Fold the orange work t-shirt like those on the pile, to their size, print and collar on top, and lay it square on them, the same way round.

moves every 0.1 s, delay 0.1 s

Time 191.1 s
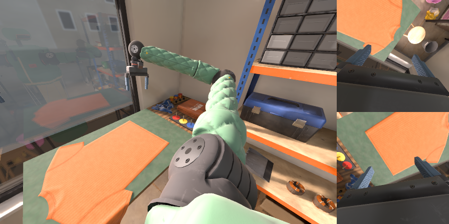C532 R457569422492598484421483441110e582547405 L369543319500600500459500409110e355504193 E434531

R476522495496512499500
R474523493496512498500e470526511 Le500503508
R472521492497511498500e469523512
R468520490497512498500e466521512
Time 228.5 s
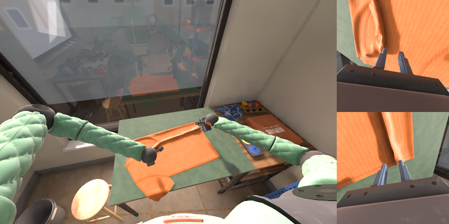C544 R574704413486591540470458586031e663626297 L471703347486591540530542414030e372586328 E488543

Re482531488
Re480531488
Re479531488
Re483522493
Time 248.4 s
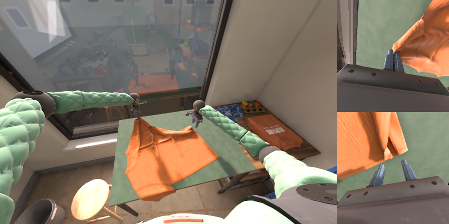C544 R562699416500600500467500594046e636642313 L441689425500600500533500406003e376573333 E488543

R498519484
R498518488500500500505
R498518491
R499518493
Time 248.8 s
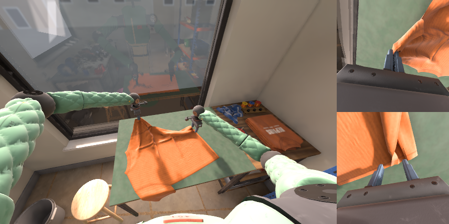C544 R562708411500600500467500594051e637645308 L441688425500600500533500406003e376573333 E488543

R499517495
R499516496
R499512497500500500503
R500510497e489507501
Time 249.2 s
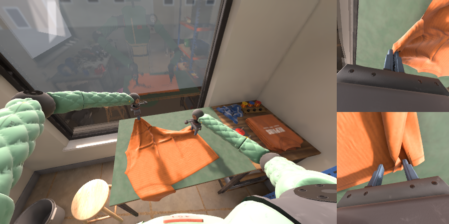C544 R562715409500600500467500594054e636647307 L441688425500600500533500406003e376573333 E488543

R500505498
hold
hold
hold
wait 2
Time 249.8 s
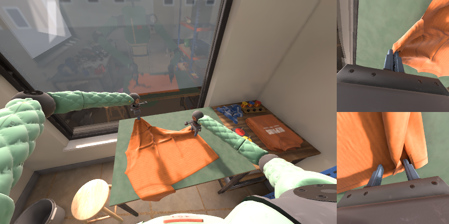C544 R562718409500600500467500594054e635649306 L441689425500600500533500406003e376573333 E488543

hold
R499498501500500500490
R498498502500500500482
R498498502
R498499502501500500474
R499499502
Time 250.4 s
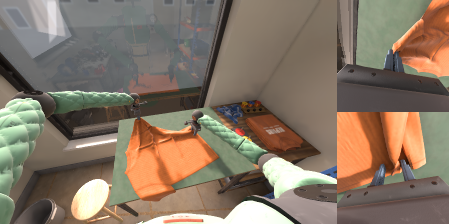C544 R561718410500600500467500594036e634649306 L441689425500600500533500406003e376573333 E488543

R499498502500500500490
R498498502500500500491
R498498502500500500493
R498499501
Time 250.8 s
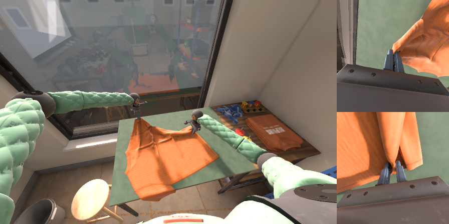C544 R561718411500600500467500594018e634649307 L441689425500600500533500406003e376573333 E488543

R498498502500501500491
R498498502500500500492
R498498502500500500495
R499498501
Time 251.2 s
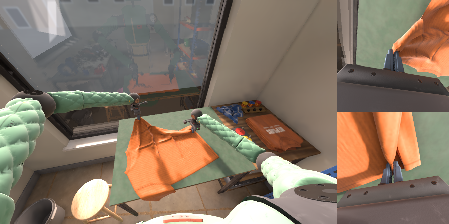C544 R560718412500600500467500594006e633649308 L441689425500600500533500406003e376573333 E488543

hold
hold
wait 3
R499494500501500500500 L499499499501500500500
R500489501502500500500 L499500500502500501500
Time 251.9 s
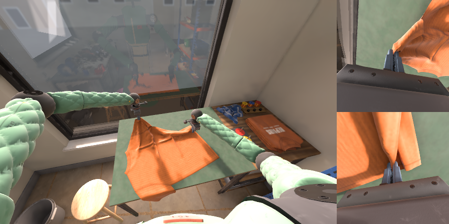C544 R560718413500600500467500594003e632649309 L441689425500600500533500406003e376573333 E488543

R500484502503500500500 L499500500503500501500
R500484503503500501500 L499500500503500501500
R501483505503500501500 L498500501503500501500
R501482507503500501500 L499500501504500501500
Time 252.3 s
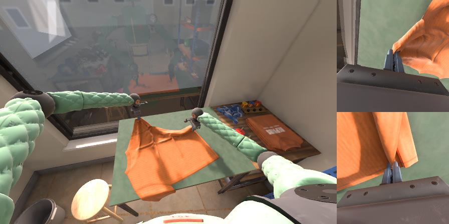C544 R560713414499600503467497594003e634647309 L441689426499600503533503406003e376572333 E488543

R501481510504500501500e495499507 L499500501504500501500
R500482512505500502500 L498501502505500501500
R500484513505500502500 L498501502505500502500e509503505
R500484517505500502500 L498501502505500502500
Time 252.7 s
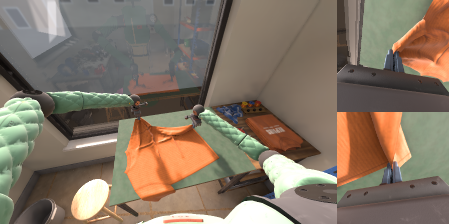C544 R561706418497600509467491594003e636646309 L441690427497600508533509406003e376572333 E488543

R500486519505500502500 L499500502505500502500
R500487521506500501500 L498500502506500502500
R500488524506500501500 L498500502506500502500
R499491525506500502500 L497501503506500502500
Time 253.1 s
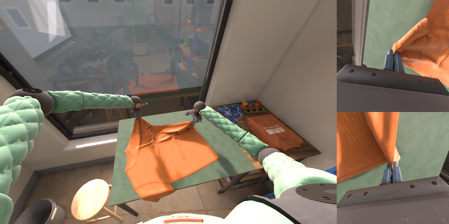C544 R561701427495599516468483593003e635644312 L441691428494599516533517407003e376570333 E488543

R499493526506500502500e482502514 L498502502505500502500
R499495527506500502500 L498501502505500501500
R499498526506500502500 L499501502506500501500
R499500526506500502500 L498501502506500502500
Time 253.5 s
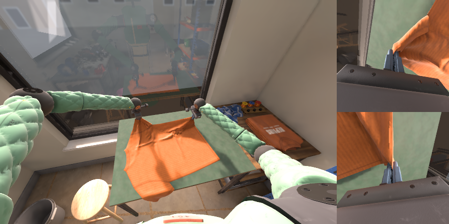C544 R561699438492597523468475592003e631644316 L440692430492597523532524409003e376570333 E488543

R499501526506500502500 L498501502506500502500
R498502525506500501500 L498500502505500502500
R498504523505500501500e477503514 L498501502505500502500
R497505522505500501500 L498500502505500502500
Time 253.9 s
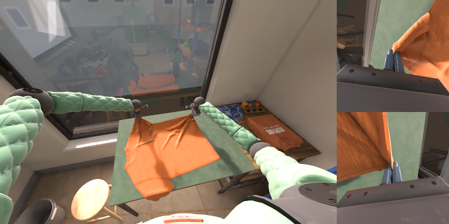C544 R561700449489595530469468589003e627643320 L439693431490595530532532411003e376570333 E488543

R498505519505500502500 L498500501504500501500
R498505517505500502500 L499500500504500501500
R499505515504500501500 L499500500504500501500
R499505513503500501500 L499500501503500501500
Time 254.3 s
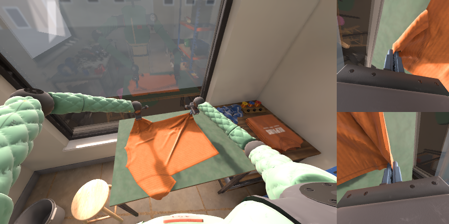C544 R560703458487592536470462587003e622644323 L439694432488592536531538413003e376571333 E488543

R499504510503500501500 L498499501503500501500
R498503508 L499499500
R499501504502500500500 L499499499501500501500
hold
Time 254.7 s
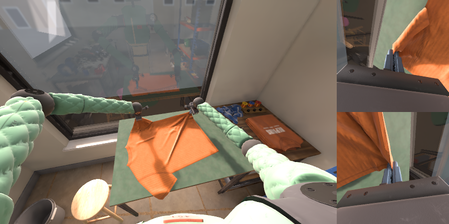C544 R560706463486591539470458586003e619644325 L439695433487591539530542414003e376571333 E488543

hold
hold
hold
hold
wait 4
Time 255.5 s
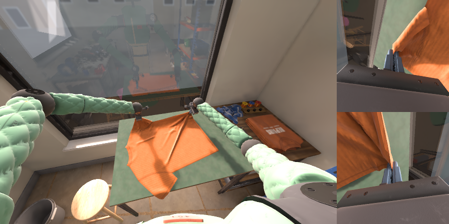C544 R560706463486591540470458585003e619645325 L439695433486591540530542414003e377571333 E488543

hold
R499498500 L498499501
L497499504
R499498501 L497500506
L496500507
R499498501 L495501509501500500500e513508506
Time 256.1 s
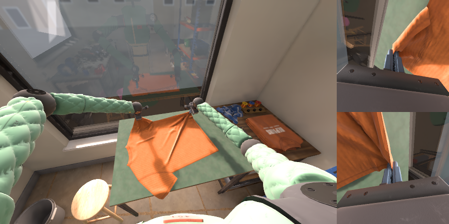C544 R560706464486591540470458585003e619644325 L438695435486591540530542414003e377572333 E488543

R499499501 L495501511
R499499501 L495501512
R499499501 L494501512
R499498502 L493501513
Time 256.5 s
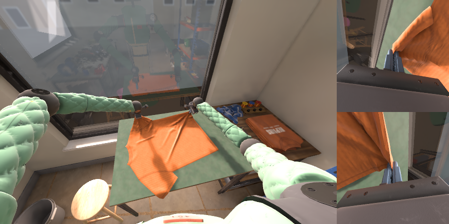C544 R560706465486591540470458585003e618644326 L436696440486591540530542414003e380573334 E488543

R499498502 L493501514
R499498502 L493501514
R499499502 L494501513
R499498502 L494501513
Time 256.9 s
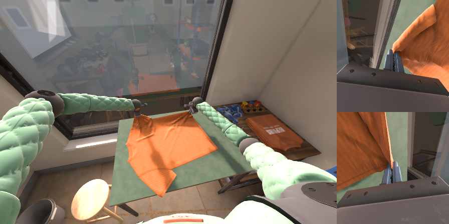C544 R559707466486591540470458585003e617644327 L434697446486591540530542414003e383575336 E488543

R499498501 L494501513
R499498501 L494501513
R499499501 L495501511
R499498501 L495501509
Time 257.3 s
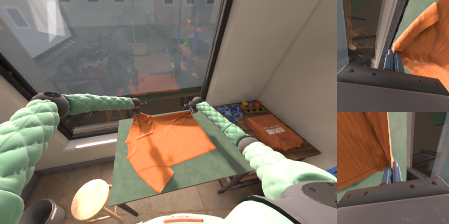C544 R559707467486591540470458585003e616644327 L432698452486591540530542414003e386578337 E488543

R499498501 L495500508
R499498501 L495499507
L497499505
R499498499
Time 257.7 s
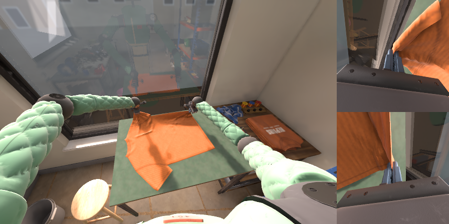C544 R559707468486591540470458585003e615643328 L430700456486591540530542414003e389580337 E488543

L500498500
hold
hold
hold
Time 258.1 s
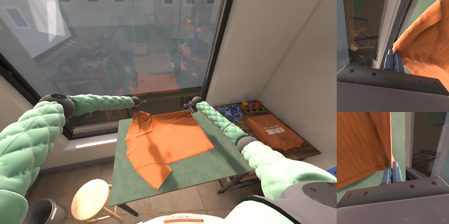C544 R559707468486591540470458585003e615643328 L430700457486591540530542414003e389581338 E488543

hold
hold
L499497498
hold
hold
L500498498
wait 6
R500498498 L500495495
R500498497501500500500 L501492492501500500500
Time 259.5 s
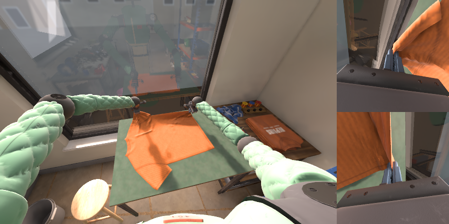C544 R559707468486591540470458585003e615643328 L430699457486591540530542414003e389580338 E488543

R500498497502500501500 L502490490
R500497496502500501500 L503489488502500501500
R501497496503500501500 L503488486e502496502
R501497496 L504488485502500501500
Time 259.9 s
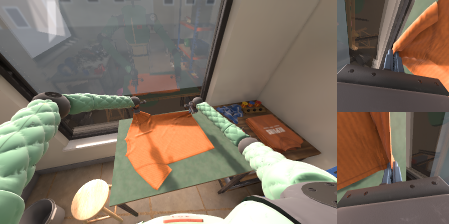C544 R559707467485590541470456585003e616644327 L431696454486590542530544415003e386577337 E488543

R501498496503500501500e492505500 L505487483
R501498495503500501500 L506489480502500500500
R501499494503500501500 L506488479502500501500
R501497495504500501500 L507488478502500501500
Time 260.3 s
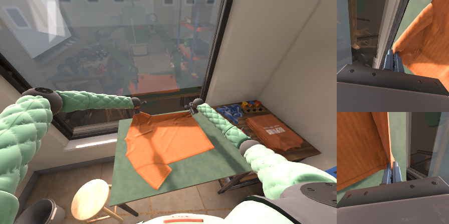C544 R560708466484588545471453583003e618646324 L433692447485589544529546416003e381571335 E488543

R501499494504500501500 L509489475502500501500
R502499493504500501500 L509490472503500501500
R501498494503500501500 L509490471503500501500e497496499
R501498493504500502500 L509492470503500501500
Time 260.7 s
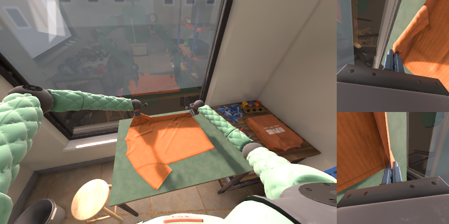C544 R561707464483585549471448581003e621647320 L437688438484587547528550418003e376567333 E488543

R501499493504500502500 L510494470
R502500492504500501500 L511497468502500501500
R502499493504500501500 L511497468503500501500
R503499492504500501500 L511499467503500501500e499506499
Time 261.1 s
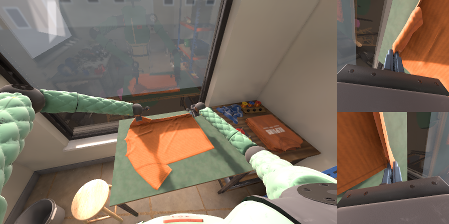C544 R561708462481582553473443578003e623649317 L441686426483585550528553420003e371565331 E488543

R502499493504500502500 L511501467503500501500e501507500
R502500492504500502500 L511503468503500501500e500509499
R501501492504500501500 L511506468503500501500e501513499
R501500493504500501500 L510508470503500501500e503516500
